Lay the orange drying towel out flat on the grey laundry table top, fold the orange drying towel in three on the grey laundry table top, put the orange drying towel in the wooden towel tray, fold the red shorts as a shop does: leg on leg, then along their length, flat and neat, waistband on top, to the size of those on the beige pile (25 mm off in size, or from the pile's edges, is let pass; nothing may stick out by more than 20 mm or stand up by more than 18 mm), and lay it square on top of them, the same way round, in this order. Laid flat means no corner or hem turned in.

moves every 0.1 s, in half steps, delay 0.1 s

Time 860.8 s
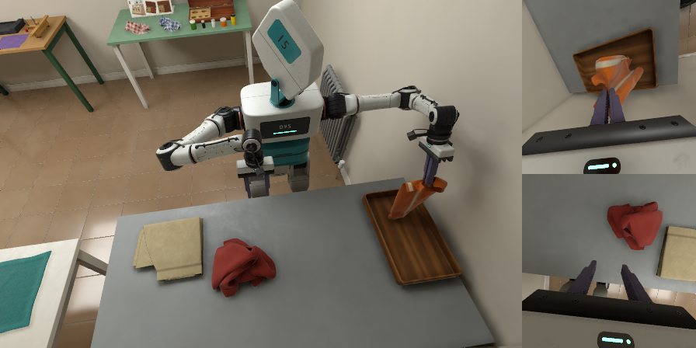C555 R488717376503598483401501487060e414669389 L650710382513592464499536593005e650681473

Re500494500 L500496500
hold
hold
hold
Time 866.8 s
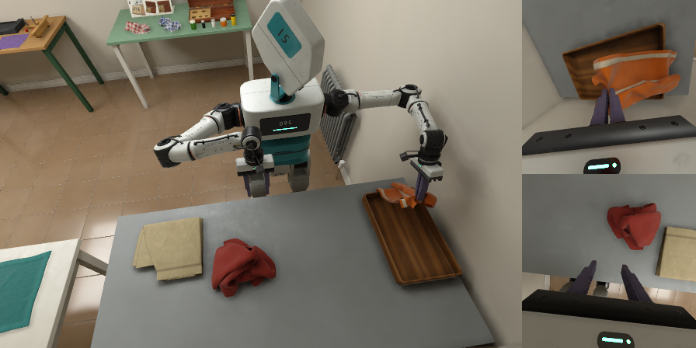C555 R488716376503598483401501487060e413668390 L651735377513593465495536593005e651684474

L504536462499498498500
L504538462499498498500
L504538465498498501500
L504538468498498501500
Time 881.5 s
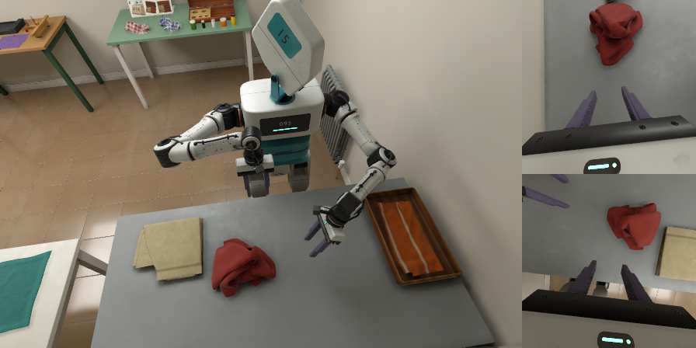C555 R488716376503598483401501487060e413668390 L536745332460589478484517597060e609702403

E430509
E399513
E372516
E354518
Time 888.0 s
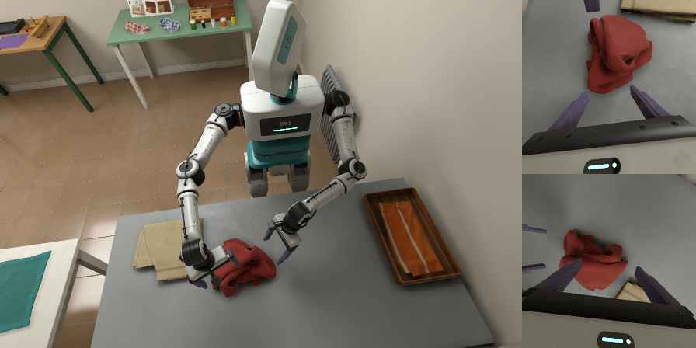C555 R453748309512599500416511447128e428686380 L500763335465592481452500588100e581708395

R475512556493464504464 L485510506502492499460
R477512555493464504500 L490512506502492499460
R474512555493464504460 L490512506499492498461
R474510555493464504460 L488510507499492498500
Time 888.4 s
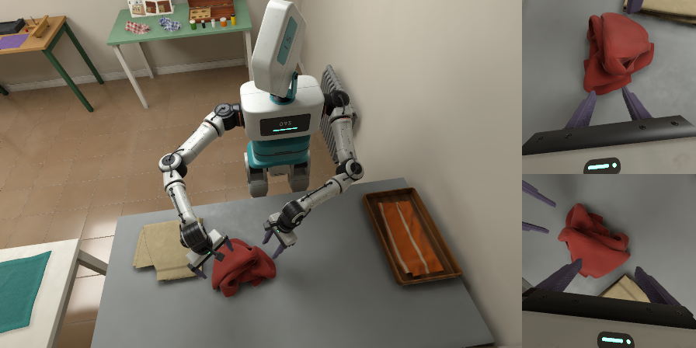C555 R447750321509600497434504425116e410687389 L497765337468592480447500585060e579709395

R478512553495464503468 L485510506502492499500
R483526542498464501500 L482514508
R491538531499464498492 L478520511
R493544527500464496500e480508521 L478520511
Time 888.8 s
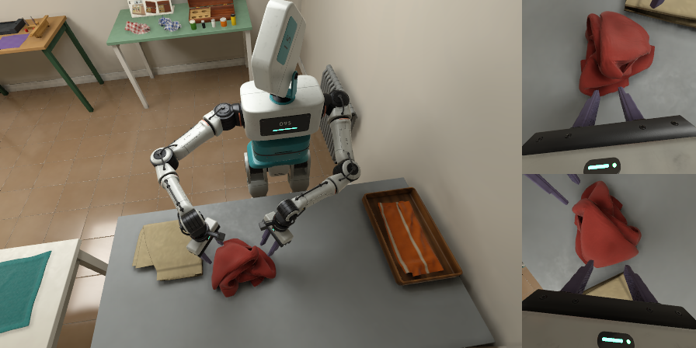C555 R443756332509600496460500408065e398690399 L493769339469593479444500583045e575711396

R493544527500464496493 L477518512
R493544527501464497500 L476518510
R495544526501464497492 L477520509
R495544526500464496500 L478520511
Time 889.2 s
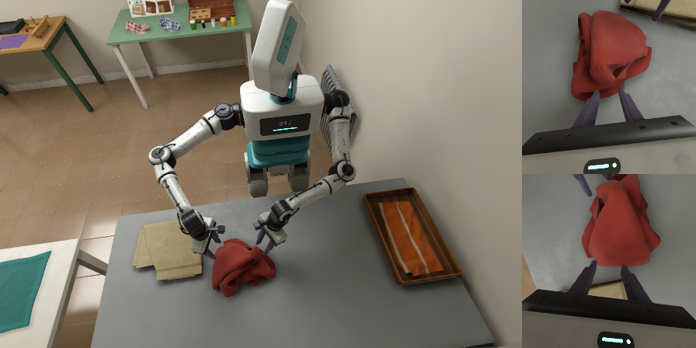C555 R441766338512599499487500401050e395693403 L488773341469593479444500583045e571713396

R494544525500466496500 L478520511
R496544516499478498500 L480524502
R499546505 L485530495
R500548500 L489534493
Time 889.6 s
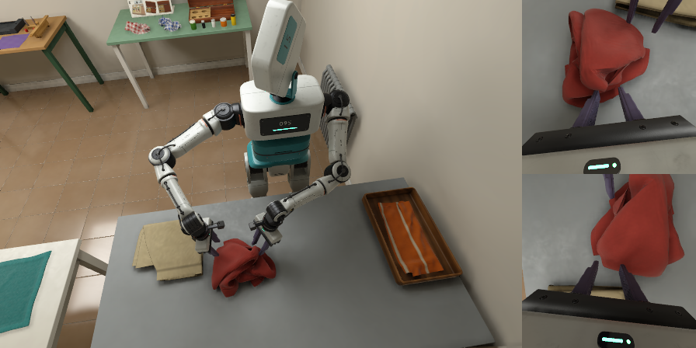C555 R440774342514599500503500400050e393695405 L484778342469593479444500583045e568714397

R500544500 L489532493
R500526500 L494520494
R500508500
hold
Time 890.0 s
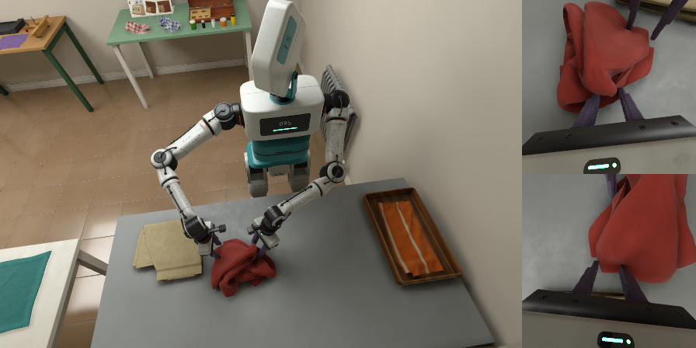C555 R440782342514599500503500400050e394698405 L482783340469593479444500583045e564716398

hold
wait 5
R501502497
R502510492 L507502503
R502518487 L513504506
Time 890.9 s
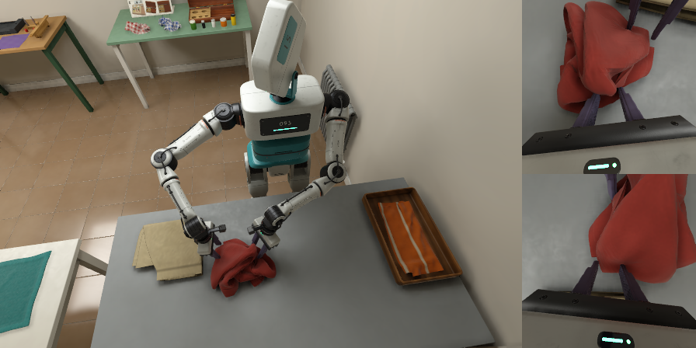C555 R440782342514599500503500400050e394698405 L482783340469593479444500583045e564716398

R501518490 L512508505
R501514495 L505510501
R499512498 L500510500
R500512500 L499510498
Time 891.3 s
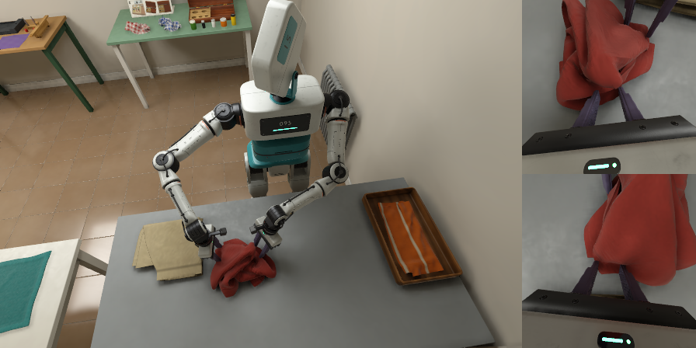C555 R441785340514599500503500400050e396700403 L484784341469593479444500583045e567717399

L500508500
hold
hold
hold
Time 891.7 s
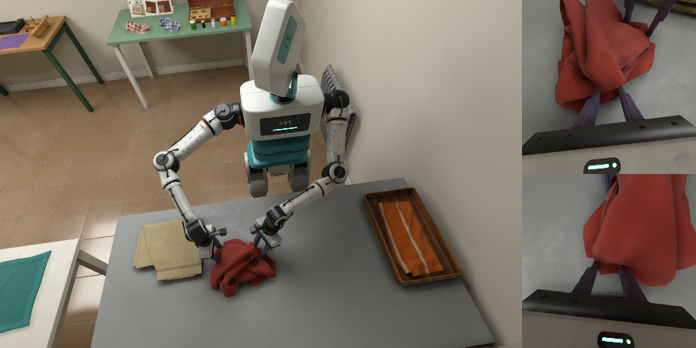C555 R441786339514599499503499400050e396700403 L484785341469593479444500583045e566718399

R499506503503500501492 L500504500500500500492
hold
hold
hold
L500502500502500499490
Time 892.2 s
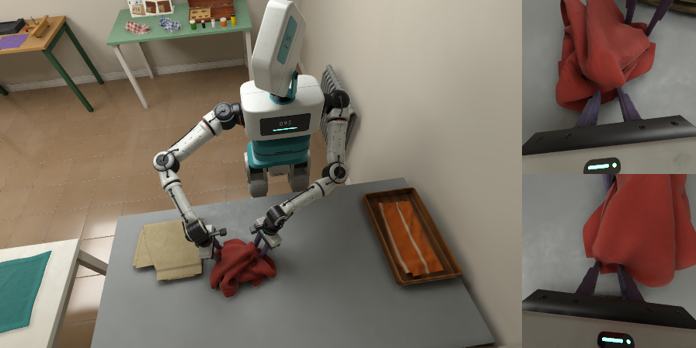C555 R441786339514599500503499400042e396700403 L484785341469593478444501583037e567718399

hold
L498502501503500501510
R501506502502500499503
hold
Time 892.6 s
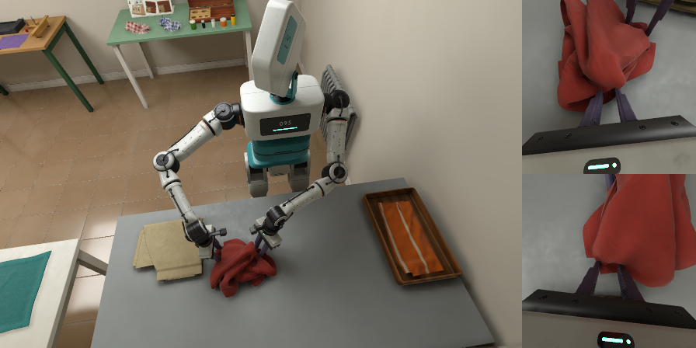C555 R441786339514599500503499400042e396700403 L484785341469593479444500583030e566718399

L500502500500500500500
hold
R499506503501500502497
hold
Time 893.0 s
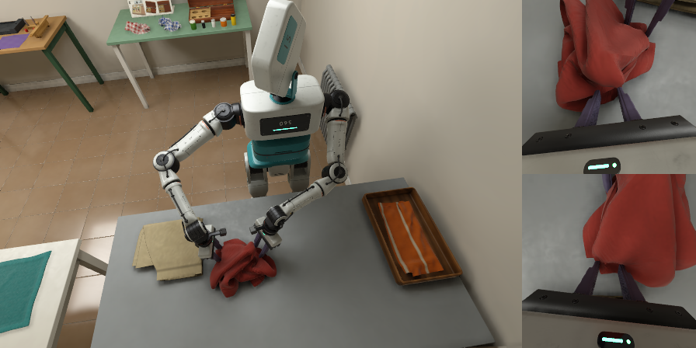C555 R441786339515599500503499400045e396700403 L484785341469593479444500583040e566718399

hold
R498506501503500501509
hold
hold
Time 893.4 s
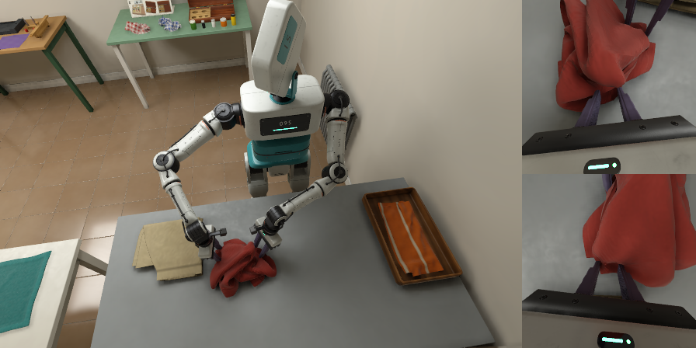C555 R441786339514599499503499400042e396700403 L484785341469593479444500583040e566718399

hold
hold
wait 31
R501504502503500501491 L500504500500500500492
hold
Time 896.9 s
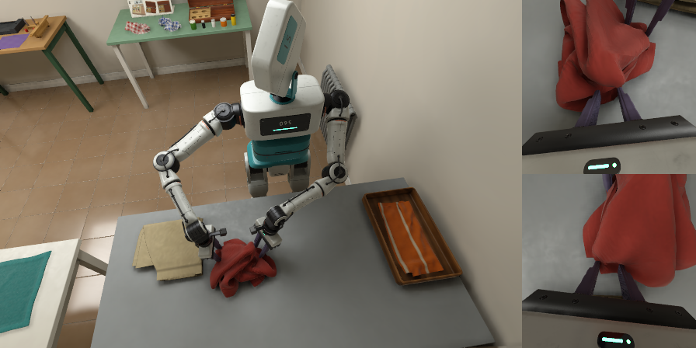C555 R441786339514599500503499400044e396700403 L484785341469593479444500583040e566718399

R499506503500500500490 L500502500500500500492
hold
hold
R501504502503500501503
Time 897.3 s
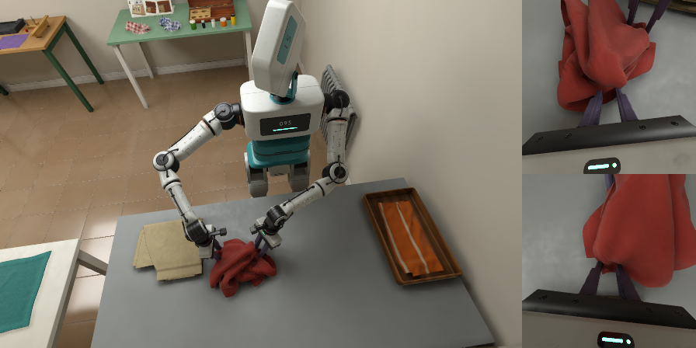C555 R441786339514599499503499400034e396700404 L484785341469593478444500583032e567718399

R501504502503500501496 L498502501502500499495
hold
hold
hold
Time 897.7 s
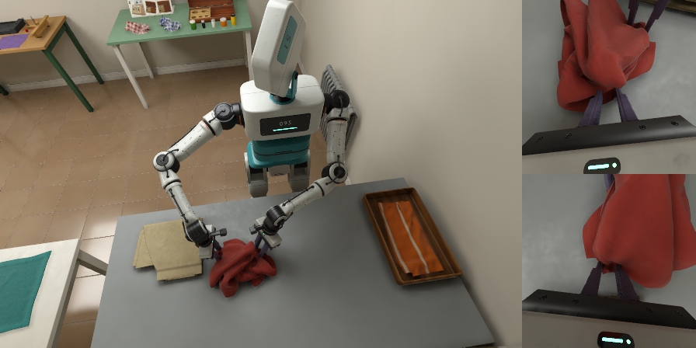C555 R441786339514599500502499400031e396700403 L484785341469593479444500583032e566718399

hold
hold
R499504503502500499492 L500502500501500502493
hold
hold
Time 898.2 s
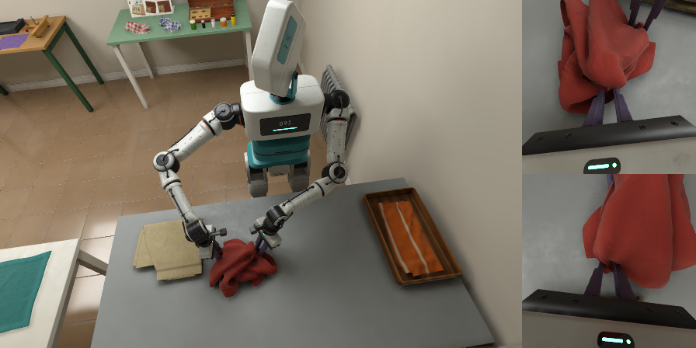C555 R441786339514599500502499400023e396700403 L484785341469593479444500583021e566718399

hold
R498504501501500502494 L499502498500500500494
hold
R499504503
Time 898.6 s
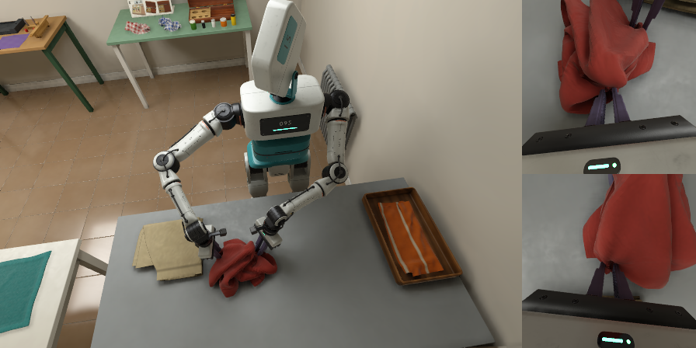C555 R441786339514599500502499400018e396700403 L484785341469593479444500583016e566718399

hold
R499504503502500499492 L500502500500500500494
hold
R498506501501500502494
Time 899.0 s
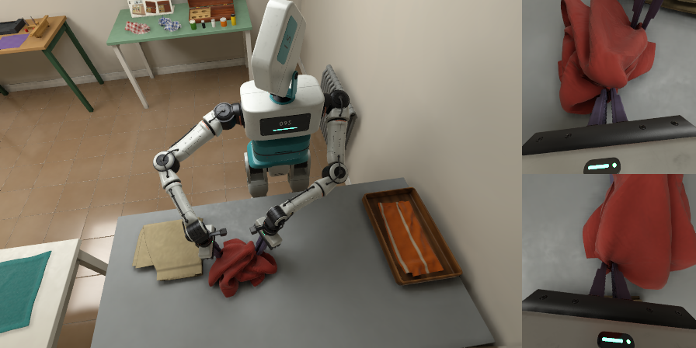C555 R441786340514599500502499400013e396700403 L484785341469593479444500583010e567718399

R498506501501500502494
hold
hold
L500502500502500499497
R498506501500500500504
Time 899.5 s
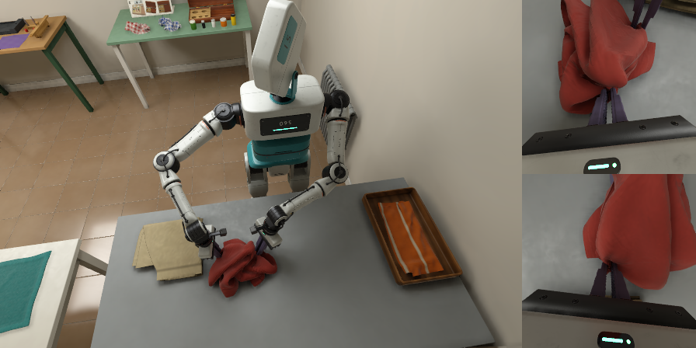C555 R441786340514599500503500400011e396700403 L484785341469593479444500583010e567718399

hold
L499502498
R498506501501500502490
hold
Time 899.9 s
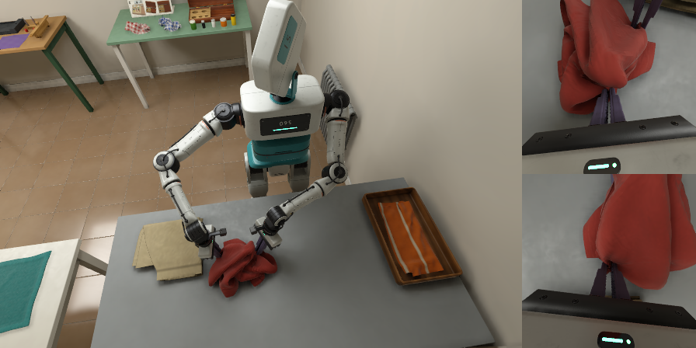C555 R441786340514599500503499400011e396700403 L484785341469593479444500583006e566718399

hold
hold
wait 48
R508478502498498501500 L514484503499502498500
R515450502497498499500e492476502 L529466506501506497500
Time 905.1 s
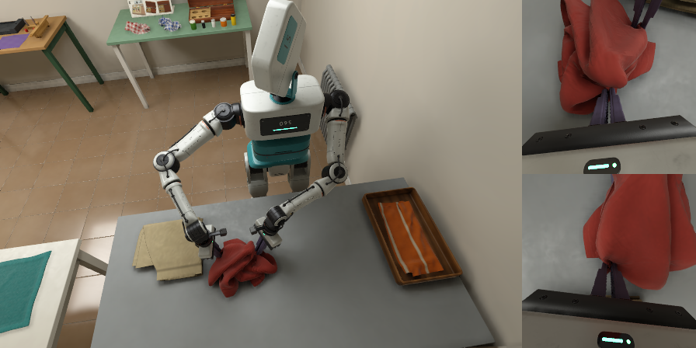C555 R441785340514599500503500400009e396700403 L485785342469593479444500583006e566718399

R520432502495498499500 L535458505501508497500
R521430504 L534456506501508497495
R520432502496498500500 L533456508501508497500e536476490
R519432500495498499500 L533458508500508496500
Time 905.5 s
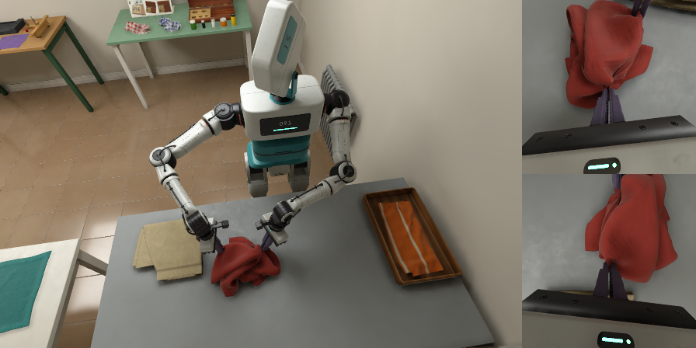C555 R445771340514599497504496400005e394695404 L492776343470593481449501586004e574715397

R520432502495498499500 L533460508501508497500
R523434503496498498500 L535456507501508497500
R527438503495498499500 L545448508497508495500
R533442504492498498500 L553440511491508493500
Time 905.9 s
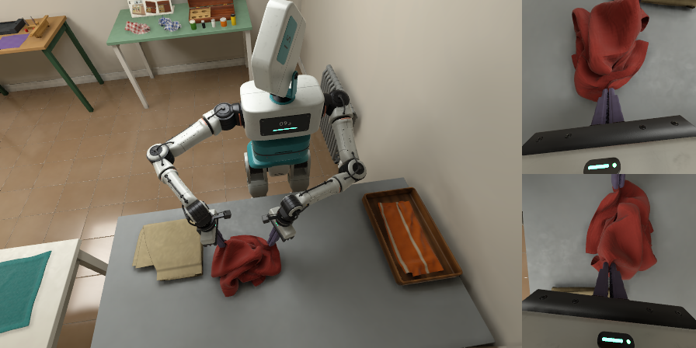C555 R451755341515598492506491401005e393690405 L501765345472594482455504589003e584709396

R535442505489498497500 L556436511490508494500
R535442505488498495500e497478502 L557436510490508494500
R535442505488498495500 L557436510490508492500
R535442505490498494500 L557436510490508492500
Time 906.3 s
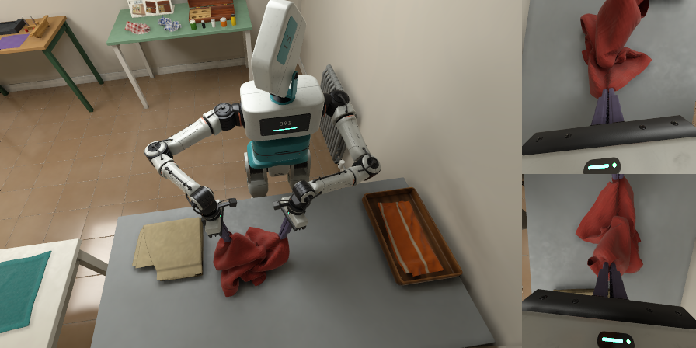C555 R458742342518597483507482402005e393686405 L514750347475593475460514591003e597703397

R535442505491498496500 L557436510490506492500
R535442505489498497500 L558436512491506493500e547462512
R535442505488498495500 L558436512490508494500e549458515
R537442504490498494500 L557434510489508493500e545464517
